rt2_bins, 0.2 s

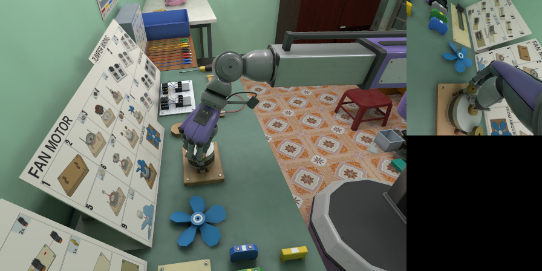R 814 76 86, 13 -10 -99, 62 79 0, 17, tips 14 32 122, 24 65 123, 6 62 122, -8 30 74, -16 31 64. Base. Camera 816 528 538, -2 -76 -65, -99 9 -7

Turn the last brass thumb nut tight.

0 128 129 128 128 129 47 250 128 128 128 128 128 128 128 128 128 128 128 127 128 127 126 128 128 128
